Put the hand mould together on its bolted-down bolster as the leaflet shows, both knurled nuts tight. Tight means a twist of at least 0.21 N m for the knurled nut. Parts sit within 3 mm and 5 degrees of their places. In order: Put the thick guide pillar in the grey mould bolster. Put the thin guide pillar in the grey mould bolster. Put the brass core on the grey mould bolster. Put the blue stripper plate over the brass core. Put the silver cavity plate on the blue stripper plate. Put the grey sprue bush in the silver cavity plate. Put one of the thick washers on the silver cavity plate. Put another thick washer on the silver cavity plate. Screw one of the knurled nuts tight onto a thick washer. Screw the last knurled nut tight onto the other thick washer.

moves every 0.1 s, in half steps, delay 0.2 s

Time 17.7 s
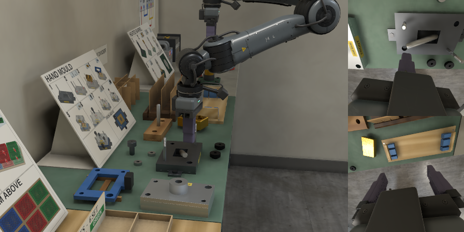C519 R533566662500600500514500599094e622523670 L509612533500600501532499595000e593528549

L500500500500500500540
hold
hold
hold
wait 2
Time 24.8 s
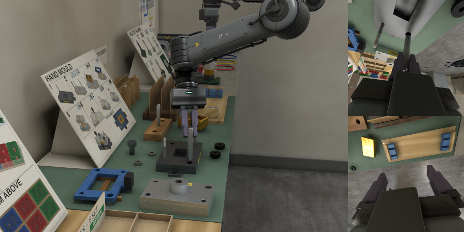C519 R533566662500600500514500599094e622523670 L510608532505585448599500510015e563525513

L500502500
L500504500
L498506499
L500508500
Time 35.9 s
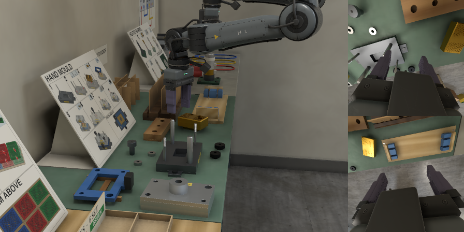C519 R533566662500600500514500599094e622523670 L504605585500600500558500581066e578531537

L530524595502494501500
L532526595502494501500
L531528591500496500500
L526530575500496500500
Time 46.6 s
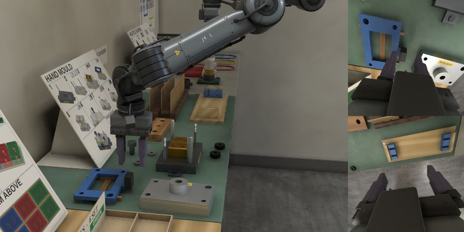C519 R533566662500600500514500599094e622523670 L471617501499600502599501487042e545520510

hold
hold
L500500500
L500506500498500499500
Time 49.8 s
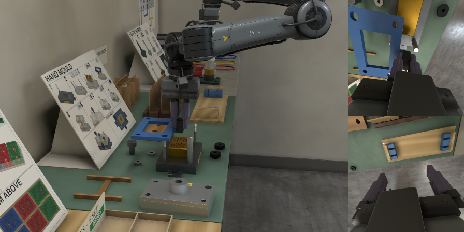C519 R533566662500600500514500599094e622523670 L505600532500600499599500485018e581529530

L555510554e548474452
L537518536e524478447
L518512518e510488467
L507504506
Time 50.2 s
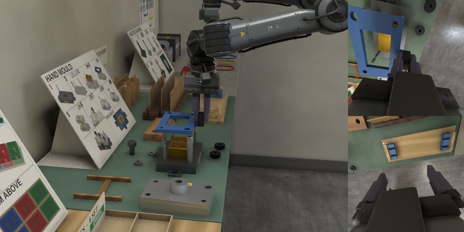C519 R533566662500600500514500599094e622523670 L519602546500600499599500484018e595525525

hold
hold
hold
hold
L496496499
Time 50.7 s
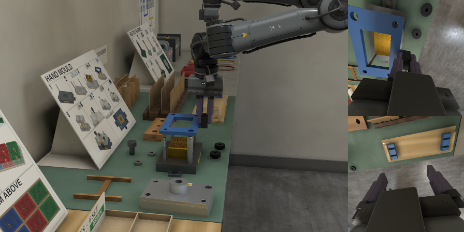C519 R533566662500600500514500599094e622523670 L520603547500600500599500484018e597523521

hold
L498498501
hold
L498498499
hold
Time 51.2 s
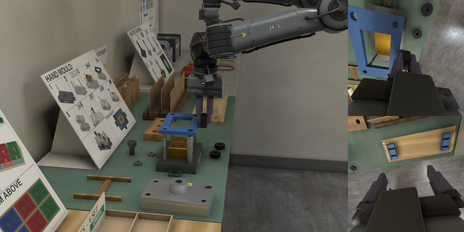C519 R533566662500600500514500599094e622523670 L520603547500600500599500484018e596523521

L500500500
L501504498
L501506498
L498508499
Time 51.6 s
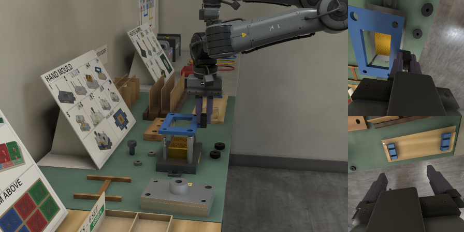C519 R533566662500600500514500599094e622523670 L520603547500600500599500484018e596523521

L498508499
L500508500
L500508500
L500508500
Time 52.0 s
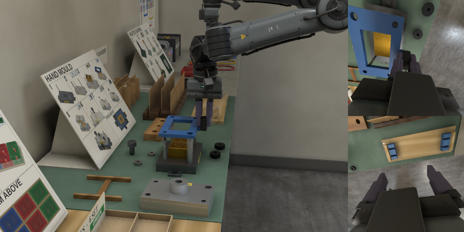C519 R533566662500600500514500599094e622523670 L520605547500600500599500484018e595523518

L500506500
hold
hold
hold
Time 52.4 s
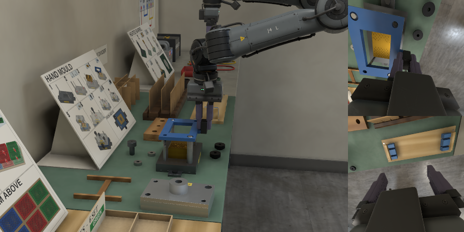C519 R533566662500600500514500599094e622523670 L520607547500600500599500484018e594522516

hold
L498508499
L498520499
L498532499
L498538499
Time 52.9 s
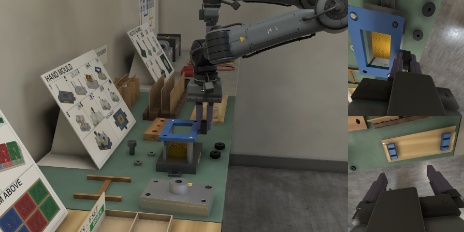C519 R533566662500600500514500599094e622523670 L520608547500600500599500484018e594522516

L500540500
L500538500
L501534498
L501528498
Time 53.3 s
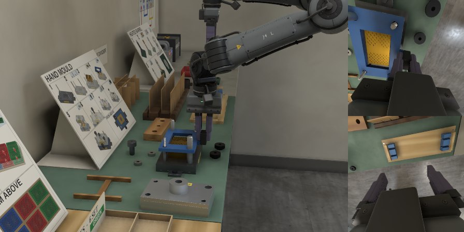C519 R533566662500600500514500599094e622523670 L520617547500600500599500484018e589522512

L500518500
L500510500499500502500
L500504500
hold
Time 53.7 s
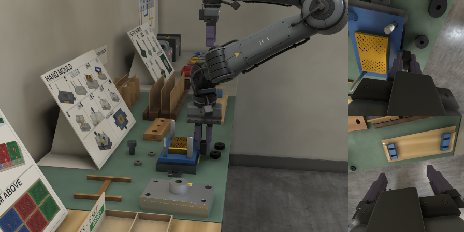C519 R533566662500600500514500599094e622523670 L520624547500600500599500484018e586522510

hold
hold
hold
L500500500
hold
hold
L500502500500500500514
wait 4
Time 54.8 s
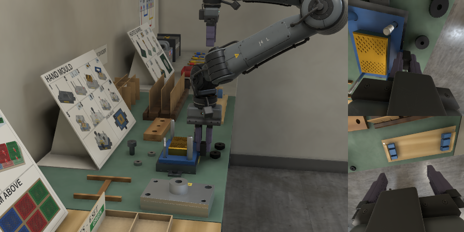C519 R533566662500600500514500599094e622523670 L520624547500600500599500484018e586522510

hold
hold
hold
L500470500500490500500
L499438498500478500534
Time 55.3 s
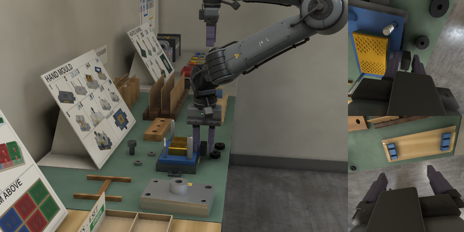C519 R533566662500600500514500599094e622523670 L520624547500600500599500484032e585522510

L496418486500456500500e562504556
L490410472500436500500
L483428445501426498500
L477454418501424498500
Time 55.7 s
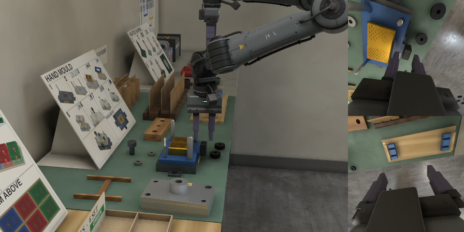C519 R533566662500600500514500599094e622523670 L519613546499600500600501502032e594522516

L474482405500424500500
L474500400498424499500
L472508398499424498500
L470510399500424500500
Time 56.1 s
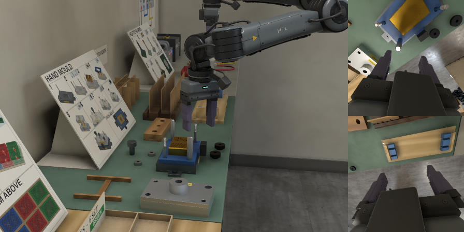C519 R533566662500600500514500599094e622523670 L515602530499600501583500555066e597526540

L470512399498424499500
L470516397499424498500
L470522399498424499500
L472528406498428499500
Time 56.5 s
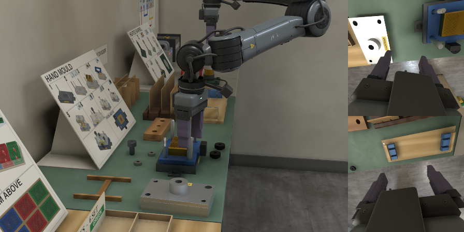C519 R533566662500600500514500599094e622523670 L508604508500600500539500592066e584530545

L478538427500448500500
L483542451499470502500
L493528475498486501500
L498508491498494499500
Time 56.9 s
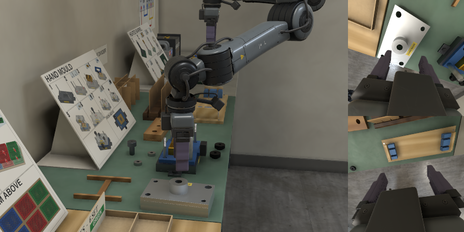C519 R533566662500600500514500599094e622523670 L502611488500600501490499600066e572531537

L500500500
hold
L500504500
L501520498
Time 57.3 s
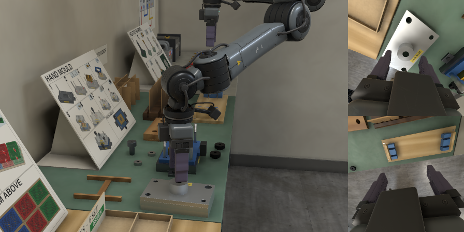C519 R533566662500600500514500599094e622523670 L501614485500600500484500599066e570531534

L501534498
L500540500
L500540500500500500460
L500528500500500500460
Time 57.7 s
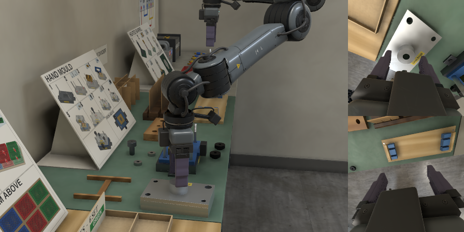C519 R533566662500600500514500599094e622523670 L501619485500600500484500599066e569530531

L500512500500500500460
L500504500
L500500500500500500460
L500500500500500500460
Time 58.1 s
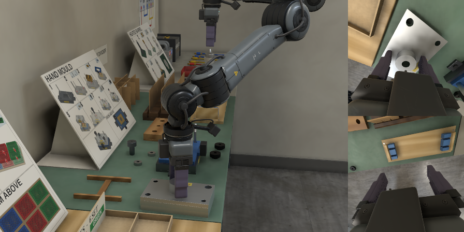C519 R533566662500600500514500599094e622523670 L501624485500600500484500599049e568530530

L500500500500500500490
L500500500500500500490
L500500500500500500490
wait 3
L500474500500504500500
L501448504500512500500
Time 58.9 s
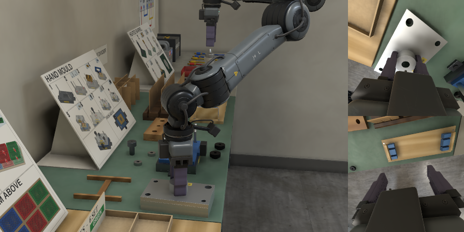C519 R533566662500600500514500599094e622523670 L501624485500600500484500599041e568530530

L496418513499532502500
L494394527499552502500
L496396547499560502500
L499412565500560500500
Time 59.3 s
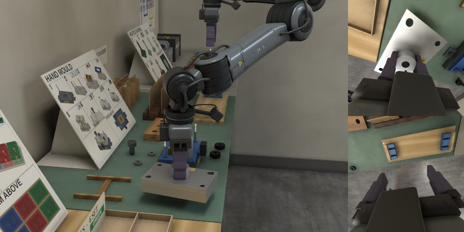C519 R533566662500600500514500599094e622523670 L502609489500600500508500600041e572531536

L500434584500562500500
L497450595499562502500
L499466602500562500500
L499478606500562500500
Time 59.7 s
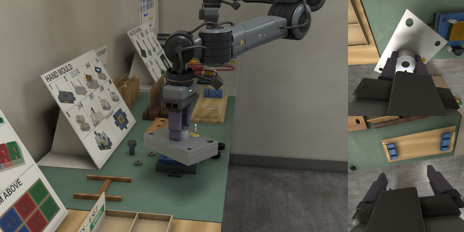C519 R533566662500600500514500599094e622523670 L502595507500600500552500586041e576531549

L499486608499562502500
L498490610499562502500
L499494608500562500500
L498500606502558501500
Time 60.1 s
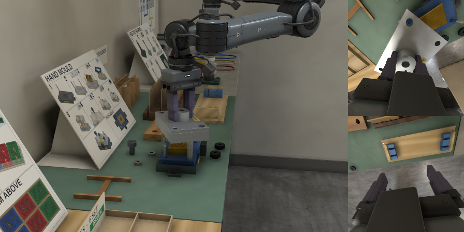C519 R533566662500600500514500599094e622523670 L503593528500600500582500557041e582530552

L498510583501540502500
L498518556499520502500
L499510525500508500500
L497498510
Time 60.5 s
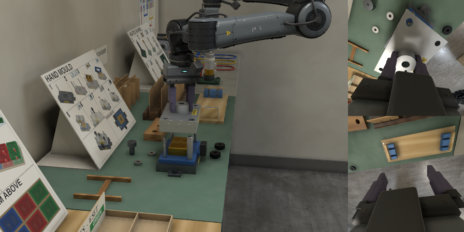C519 R533566663500600500514500599094e622523670 L504595548500600500597500525041e586530545

hold
hold
hold
hold
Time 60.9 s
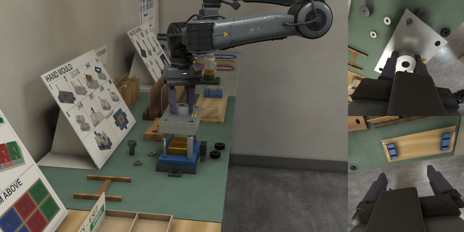C519 R533566662500600500514500599094e622523670 L504597550500600500597500523041e585530540

hold
L496494499
hold
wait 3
L498498499
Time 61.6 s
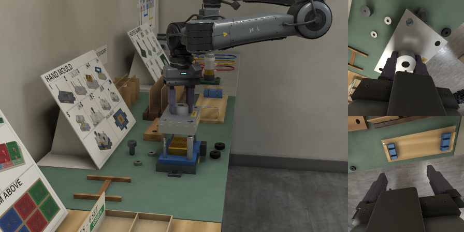C519 R533566662500600500514500599094e622523670 L503597550500600500597500523041e585530540

L498502499
L498502499
L498502499
L498504499
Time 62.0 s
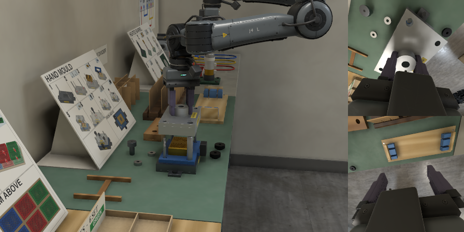C519 R533566662500600500514500599094e622523670 L503598550500600500597500523041e585530538

L500504500
L500502500
L498502499
L498502499
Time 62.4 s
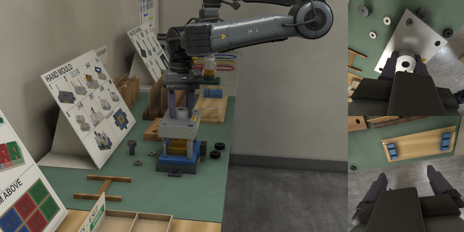C519 R533566662500600500514500599094e622523670 L503600550500600500597500523041e584529536

L498502499
hold
hold
hold
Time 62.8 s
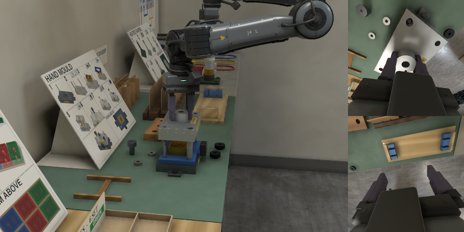C519 R533566662500600500514500599094e622523670 L503602550500600500597500523041e584529533

L498508501
L498524501
L500534500
L501538498
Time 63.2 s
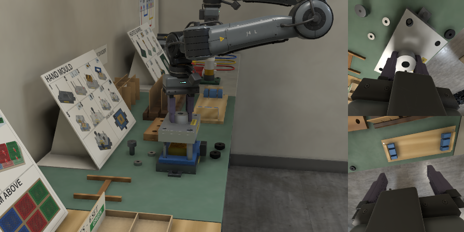C519 R533566662500600500514500599094e622523670 L503605550500600500597500523041e583529529

L501536498
L500534500
L498520499
L498508501
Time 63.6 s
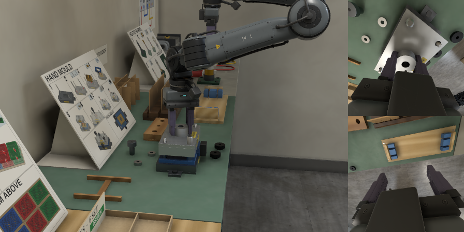C519 R533566662500600500514500599094e622523670 L503615549500600500597500523041e579528521

hold
hold
L500504500502500501516
hold
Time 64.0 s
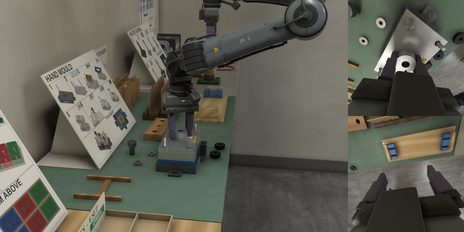C519 R533566662500600500514500599094e622523670 L503616550500600499597500523041e578528521

hold
L500504500500500500500
L502500499
hold
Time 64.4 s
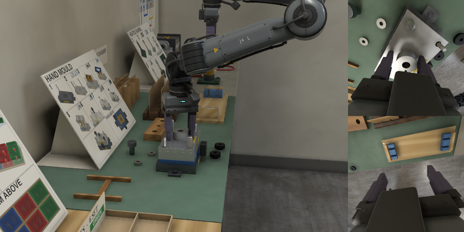C519 R533566662500600500514500599094e622523670 L503616550500600500597500523057e578528521

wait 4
L502500501
hold
L502500501
hold
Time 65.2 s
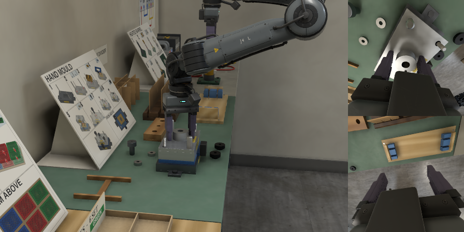C519 R533566662500600500514500599094e622523670 L503616550500600500597500523057e578528521

hold
L498472501
L491444503500498500493
L464446510500488500500
L435462516500476500500
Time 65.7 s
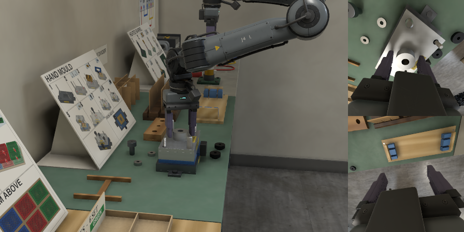C519 R533566662500600500514500599094e622523670 L503612550500600500597500523057e579528522

L412492522500466500500
L405522524500462500500
L406536522500462500500
L408538522500464500500
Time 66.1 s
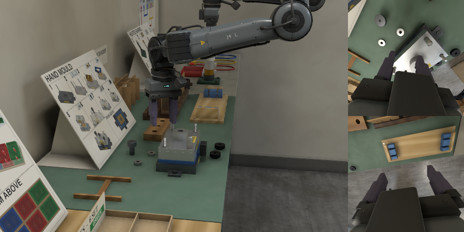C519 R533566662500600500514500599094e622523670 L485608555500600500589500546050e566531533

L423540519500470500500
L442536514499480502500
L469522505499490502500
L491508502
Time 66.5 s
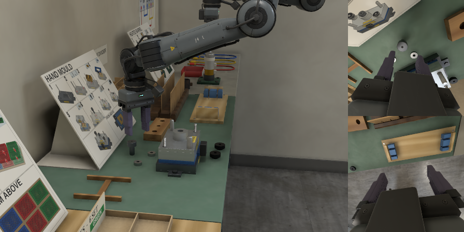C519 R533566662500600500514500599094e622523670 L469617559500600500577499564050e547528537

hold
hold
L498512499
L498526499
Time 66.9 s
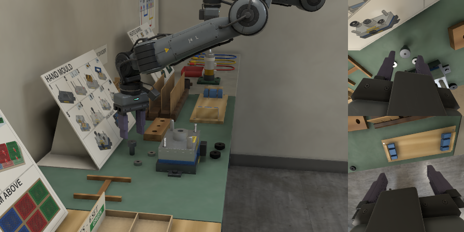C519 R533566662500600500514500599094e622523670 L467618559500600500576500565050e546528537

L498530499
L498528499500500500460
L499520498500500500460
L501510498500500500460
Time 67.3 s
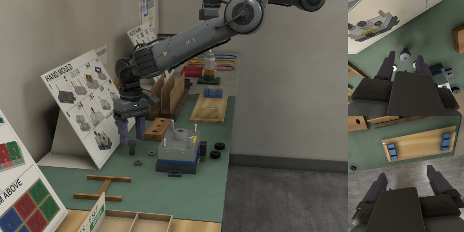C519 R533566662500600500514500599094e622523670 L467624559500600500576500565050e543527537

L500504500
hold
L499500502500500500466
hold
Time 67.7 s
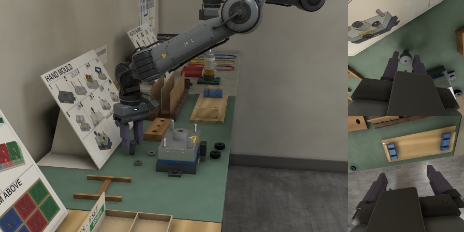C519 R533566662500600500514500599094e622523670 L467626559500600500576500565028e542527537

hold
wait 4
L511472497500498500500
L525442495500494500500
L548430487500492500500
